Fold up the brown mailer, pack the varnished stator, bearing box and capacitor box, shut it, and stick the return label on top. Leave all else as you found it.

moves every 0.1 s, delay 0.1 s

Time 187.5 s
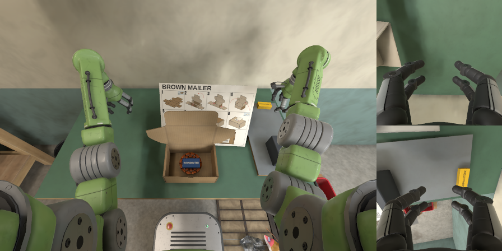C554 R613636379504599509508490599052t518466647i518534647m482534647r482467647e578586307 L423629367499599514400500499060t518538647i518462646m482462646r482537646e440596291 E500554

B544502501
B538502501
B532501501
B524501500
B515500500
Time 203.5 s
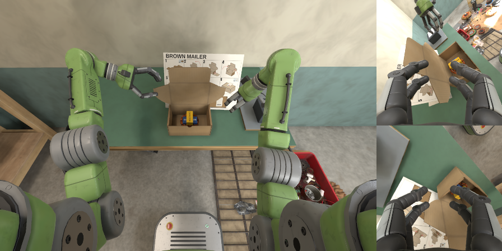C554 R553622368464591519430488429044t518470646i518530646m482530647r482470646e560597287 L467602375586548514481558420043t518530646i518471646m482471646r482530646e436583293 E500554

R503487513507475507500 L498494511476477491500
R502489519507475507500 L499494511476477491500
R502490524507475508500 L500496512477478492500
R502490529507475508500 L501497513480484492500
R502491532507475508500 L502499515484490492500
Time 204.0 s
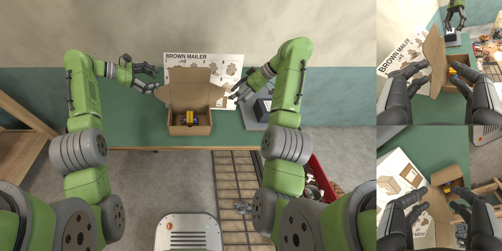C554 R554617379446584509470490405044t518470646i518530646m482530647r482470646e568588303 L467600382585544527520520404043t518530646i518471646m482471646r482530646e436584292 E500554

R500493533507478507500 L505500517490498492500
R500494531506481506500 L507500517495503492500
R500495527506485505500 L508499516498505493500
R500496519505489503500 L508499514498505494500
R499498511503494501500 L508499511499504495500
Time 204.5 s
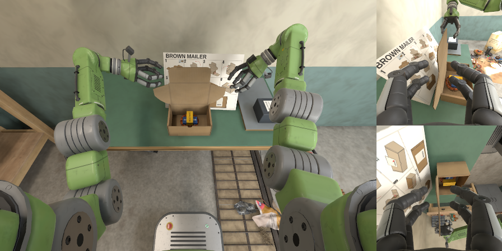C554 R554614392436577496504498400044t518470646i518530646m482530647r482470646e573574320 L470600390591536520519506402043t518530646i518471646m482471646r482530646e434582303 E500554

R499498504502498500500 L505498506
R499499499501500500500 L501499501500500499500
L499499498500500500500
hold
hold
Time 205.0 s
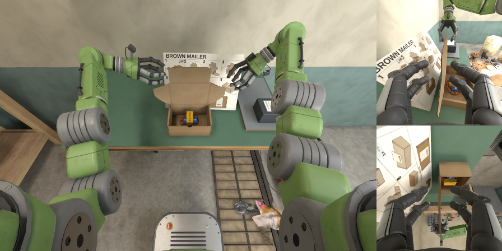C554 R554614394436577495506499400044t518470646i518530646m482530647r482470646e573572323 L471599392593534517517505402043t518530646i518471646m482471646r482530646e434581306 E500554

hold
hold
R499499496
R498498496
hold
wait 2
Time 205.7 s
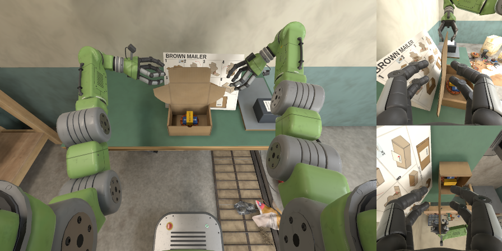C554 R554614394436577495506499400044t518470646i518530646m482530647r482470646e573572322 L471599392593534518517505402043t518530646i518471646m482471646r482530646e434581306 E500554

Rt500504500i500496500m500496500r500504500 L514499499500501500500t500495500i500504500m500504500r500495500
Rt500503500i500495499m500495499r500505499 L526499499
Rt500501500i500498500m500498500r500502500 L530499498499502500500t500495500i500504500m500504500r500495500
Rt500501500i500498500m500498500r500502500 L525499498t500495500i500504500m500504500r500495500
Rt500505499i500492498m500492498r500508498 L516499499500502500500t500495500i500504500m500504500r500495500
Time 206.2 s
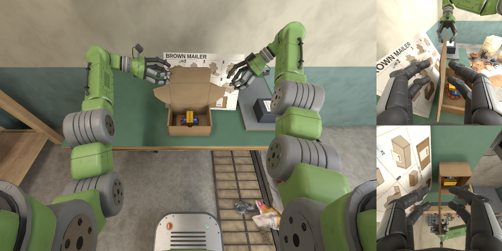C554 R553614394436577495506499400038t518473646i518526646m482526646r482474646e573572322 L481599392593534515515504401034t518524646i518475646m482474646r482525646e439582306 E500554

Rt500500501i500499500m500499500r500501500 L507500499t500495500i500504500m500504500r500495500
Rt500504500i500493499m500493499r500507499 Lt500495500i500504500m500504500r500495500
Rt500499500i500504501m500504501r500496501 L500499498t500495500i500504500m500504500r500495500
Rt500499500 Lt500495500i500504500m500504500r500495500
Ri500505501r500495501 L500499498501500500500t500495500i500504500m500504500r500495500
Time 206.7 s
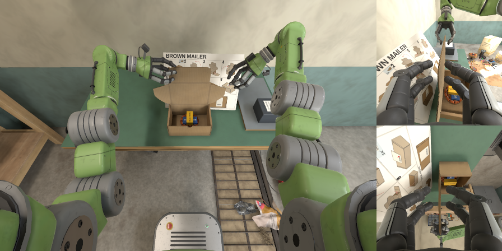C554 R554614394436577495506499400031t518476646i518522646m482523646r482478646e573572322 L484600392593534514514504401020t518516646i518481646m482480646r482517646e440582307 E500554

L500499496505500500500t500495500i500504500m500504500r500495500
L499500494512501501500t500495500i500504500m500504500r500495500
L499501489520501501500t500495500i500504500m500504500r500495500
L500502485526502501500t500495500i500504500m500504500r500495500
R499499496 L500504483528502502500t500495500i500505500m500504500r500495500
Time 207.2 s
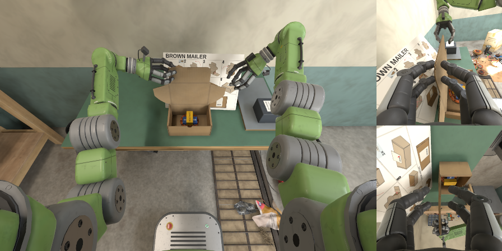C554 R554614394436577495506499400036t518474646i518526646m482526646r482474646e573572322 L484600390593532520513524404006t518508646i518486647m482486646r482510647e440590300 E500554

L500505484529502502500i500500499m500504500r500500499
L500507486529501502500i500501499m500504500r500500499
L501509488530501502500m500504500
L501511489530501503500i500503499m500504500
L500512490529501503500i500503499m500504500r500498499
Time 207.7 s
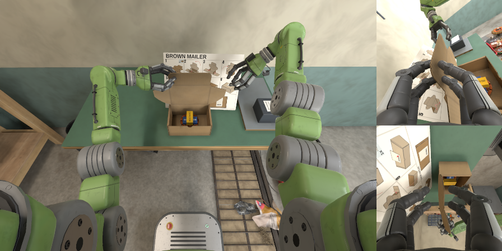C554 R553614394436577495506499400036t518474646i518526646m482526646r482474646e573573323 L484602384592522533509569428008t518504646i518480648m482492646r482513647e442604288 E500554

L500514491529501502500t500498499i500508497m500502499r500495498
L500515492530501502500t500494498i500516495m500506497r500489496
L500517493530500503500t500491496i500524492m500511494r500483493
L500517495530499503500t500491495i500525491m500513493r500481492
L499517497529499502500
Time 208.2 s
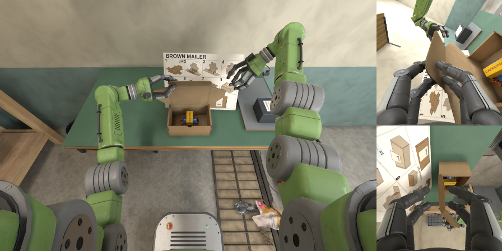C554 R553614394436577495506499400036t518474646i518526646m482526646r482474646e573573323 L484608380591507540505596472000t518498644i518482647m482495645r482511646e443615280 E500554

L499518499529499502500t500496497i500518493m500513493r500484493
L499518500529499502500i500517494m500514493
L499518501528499502500i500516494r500487494
L499515502523498502500i500515494r500488494
L499512502517498501500
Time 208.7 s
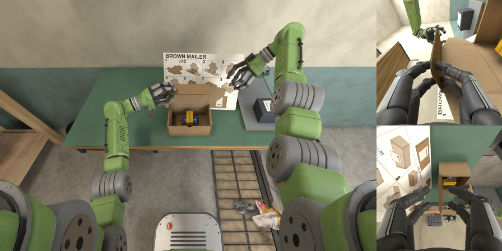C554 R553614394436577495506499400036t518474646i518526646m482526646r482474646e573573323 L484614380591490541501598522000t518499644i518485646m482493646r482507645e444623279 E500554

L499508501509499501500t500494497i500514495r500490495
hold
hold
L499503500499500500500
L499501499495500500500t500496498i500509497m500511495r500494498
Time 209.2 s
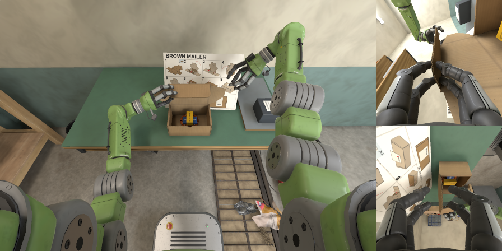C554 R553614394436577495506499400036t518474646i518526646m482526646r482474646e573573323 L484616380590486540500594534000t518499644i518485646m482492646r482507645e444624279 E500554

L499496498484500500500t500499499i500502499m500503499r500499499
L500490497474500500500t500501500i500499500m500499500r500501500
L500486498469500500500t500501500i500499500m500499500r500502500
L499486499470501499500t500502500i500499500m500499500r500502500
L498487500473502499500t500503500i500498500m500498500r500503500
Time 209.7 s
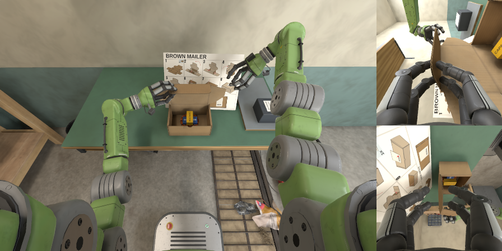C554 R553614394436577495506499400036t518474646i518526646m482526646r482474646e573573323 L484611379591502542500600495003t518501644i518482647m482490647r482509645e444619278 E500554

L496488501477503499500t500511501i500494499m500494499r500507500
L494489502479503499500t500518502i500487499m500488499r500513501
L489491502481504499500t500520502i500484499m500487500r500515501
L479493502486505499500i500490500r500510501
L467495501492506498500i500497501
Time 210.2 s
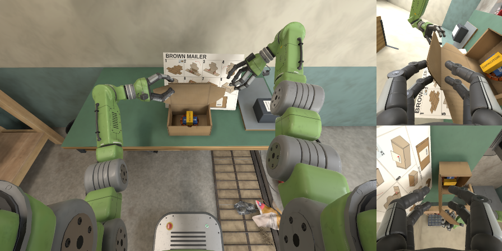C554 R553614394436577495506499400036t518474646i518526646m482526646r482474646e573573322 L480608380593514535501592462037t518521646i518468646m482478646r482522646e442613283 E500554

L457496501494506497500i500503500
L453497500498507499500t500501500i500505500r500501500
L459498500508509505500i500505500m500499500
L469499499522511512500i500505500
L477500498538513519500i500504500
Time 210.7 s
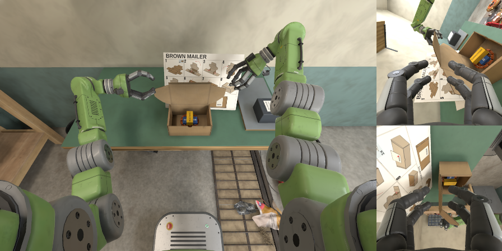C554 R554614394436577495506499400036t518474646i518526646m482526646r482474646e573573322 L459607380596517521491595469037t518525646i518472646m482475646r482525646e429603296 E500554

L481501496549514524500
L483502494555515527500
L485504493555515528500
L487504493555515527500
L490505494555515527500
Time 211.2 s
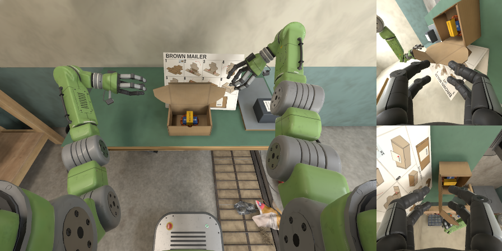C554 R554614394436577495506499400036t518474646i518526646m482526646r482474646e573573322 L450609379589540524454567559035t518525646i518474646m482475647r482525646e426605296 E500554

L494504495555515527500
L497504497548516525500
L499503501528517520500
L501502506509516515500
L502502511499516513500
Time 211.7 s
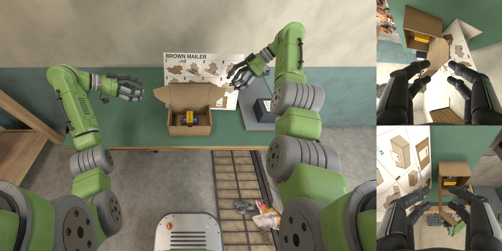C554 R553613394436577495506499400036t518474646i518526646m482526646r482474646e573573323 L448611379579552532463500593035t518525646i518474646m482475647r482525646e428612294 E500554

L503502515496515513500
L505501519496515514500
L508500521497515514500
L510500523498515514500
L510499521498513512500
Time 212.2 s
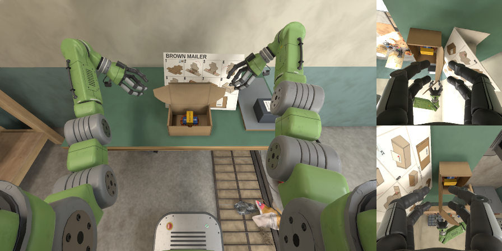C554 R554614394436577496506499400036t518474646i518526646m482526646r482474646e573573322 L451614389569572504493500600035t518525646i518474646m482475647r482525646e429589314 E500554

L507499512499507508500
L503499503
hold
hold
hold
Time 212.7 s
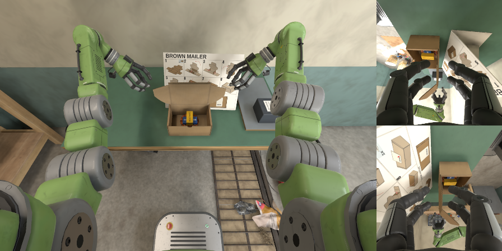C554 R554614394436577495506499400036t518474646i518526646m482526646r482474646e573573322 L452614392564576499500501600035t518525646i518474646m482475647r482525646e431583319 E500554

hold
L501499497
hold
hold
hold
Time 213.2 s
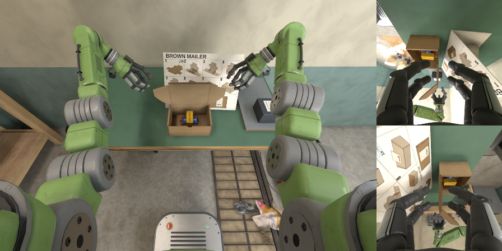C554 R554614394436577495506499400036t518474646i518526646m482526646r482474646e573573322 L452614392564577500499501600035t518525646i518474646m482475647r482525646e431583319 E500554

R484509496i500499500r500501500 L515508497m500501500r500499500
R469519495t500504500i500495500m500496500r500505500 L531518497t500496500i500505500m500505500r500496500
R464523495 L536523497
R471517496t500504500i500495500m500496500r500505500 L529517498t500496500m500505500r500496500
R481510497t500504500i500495500m500496500r500505500 L518510498t500496500i500504500m500505500r500496500
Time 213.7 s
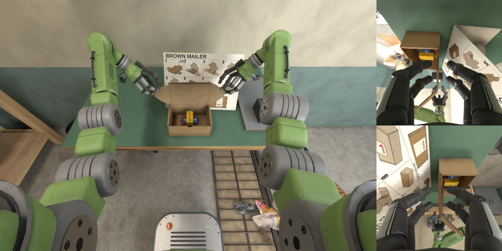C554 R541621393436577495506499400027t518478646i518521646m482522646r482479646e566583320 L464621392564577499500501600027t518521646i518479646m482479647r482521646e438592318 E500554

R491504497t500504500i500496500m500496500r500505500 L509504498t500496500i500504500m500505500r500496500
R497501497t500504500i500495500m500496500r500505500 L503501498t500496500i500504500m500505500r500496500
R499500497t500504500i500495500m500496500r500505500 L501500498t500496500i500504500m500505500r500496500
Rt500504500i500495500m500496500r500505500 Lt500496500i500504500m500505500r500496500
R500499498500501500500t500504500i500495500m500496500r500505500 L500499498500499500500t500496500i500504500m500505500r500496500
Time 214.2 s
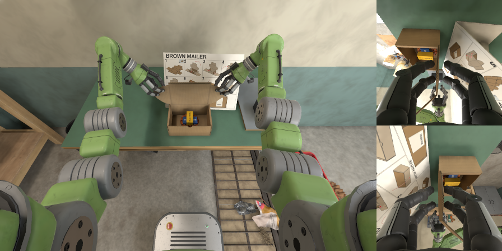C554 R539623393436577495506499400014t518484646i518514647m482517646r482486647e565584320 L467623392564577500500501600015t518515646i518484646m482486647r482516646e439593318 E500554

R500499496499505500500t500504500i500495500m500496500r500505500 L500499496499495500500t500496500i500505500m500505500r500496500
R499499493499510500500t500504500i500495500m500496500r500505500 L500499493498490500500t500496500i500505500m500505500r500496500
R499499488498517500500t500504500i500495500m500496500r500505500 L501499489498483500500t500496500i500505500m500505500r500495500
R498499484497522500500t500504500i500495500m500496500r500505500 L502498485497479500500t500498500i500505500m500505500r500495500
R497499483496525501500t500504500i500495500m500496500r500504500 L503499483497476499500t500501500i500505500m500501499r500495500
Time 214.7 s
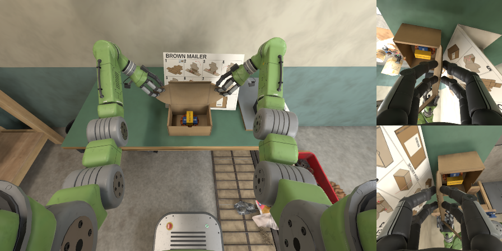C554 R539623390437577508483496401002t518490647i518508647m482511646r482493647e564594311 L467623389563577511478504597004t518511647i518491647m482491648r482509647e440602310 E500554

R496499484497525502500t500499500m500496500 L505499484497476498500i500505500r500495500
R495500485497524502500t500503498i500496498m500496498r500505498 L507500486497476497500t500495499i500503499m500506498r500497499
R493500486498524503500t500509496i500491495m500489495r500510495 L508500487497476497500t500489496i500507496m500512495r500492496
R491500486498525504500t500515494i500486492m500484492r500515492 L509501487498476497500t500485494i500512493m500519492r500487493
R490500486499525504500t500514494r500515492 L510501487499476496500t500486494i500512493m500520491r500486493
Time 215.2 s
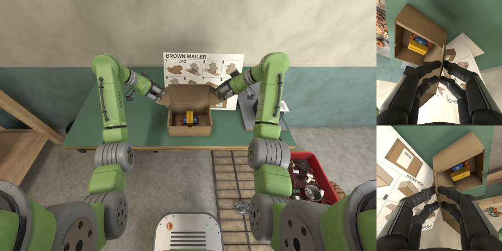C554 R537623384442576529446492416000t518490647i518504646m482510646r482495647e561606298 L469623383557576532443509581000t519511647i518496645m482492647r482507646e443613299 E500554

R488501487500524504500i500486492 L510501487500476495500m500518491
R487502488500524505500 L511502488500476494500m500517492r500485493
R486502489501524506500t500511495r500515492 L512502489501477494500i500513493r500485492
R486502489502524507500 L513503490502477494500
R485503491503524508500 L514504491503476493500
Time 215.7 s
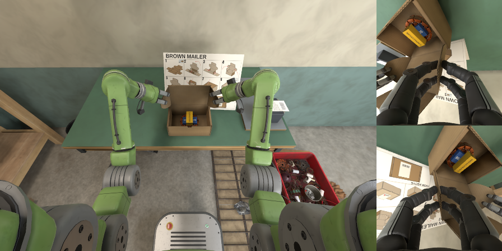C554 R532624379456571555414485451000t519491646i518505646m482508646r482494646e554620279 L474623378543570557413515547000t519509646i518495645m482494647r482508646e450626281 E500554

R485503492504524508500 L515504492504476492500
R484504493505524508500 L515505493504477492500
R484504494506523508500 L515505494505478492500
R487505494509518508500 L512506493508483492500
R491507493511512507500 L509508492511489494500
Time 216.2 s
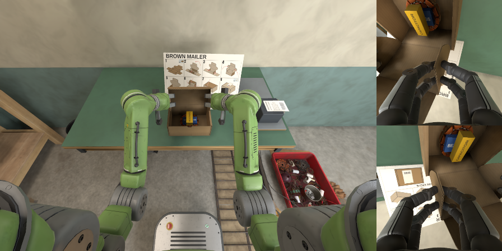C554 R526625376474560576404475487000t519492646i518506646m482508646r482494646e549628263 L480625376526560576404526512000t519509646i518494646m482494647r482509646e455634267 E500554

R495510490514505504500 L505511490513495496500
R497512489516499502500 L503513488515500498500
R499513489517496500500 L502515488516504500500
R499514490517496500500 L501516489517504500500
R499515491517496500500 L501516490517504500500
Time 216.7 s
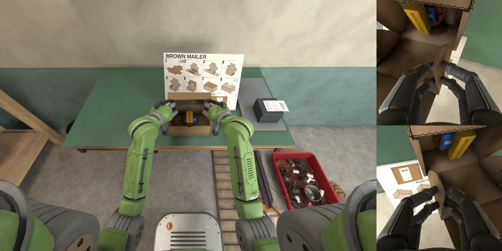C554 R525629372474540588405474483000t519492646i518506646m482508646r482494646e550635249 L480629372525540588405526515000t519509646i518494646m482494647r482508646e453640252 E500554

R499516491517496500500 L501517491517504501500
R499516492517496500500 L502518492516504501500
R499516493516496499500 L502518494516504501500t499491496
R499514495514497499500 L502516496513504501500
R499511498510498499500 L501513498510502501500i500517491m500515492
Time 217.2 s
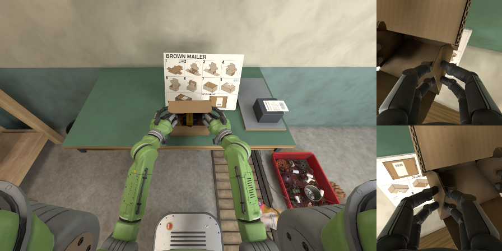C554 R526636367468513594406481471000t519492645i518507646m482508646r482493646e552640233 L480635367530512594406519528000t518508646i518493646m482494647r482509646e450644234 E500554

R499507500506499499500 L501509500
L502505501
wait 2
R499501501 Lt500493497i500513493m500512494r500488495
Lt500498499i500505498m500504498r500496498
L502503501500501501500t500501500i500499500m500499500r500501500
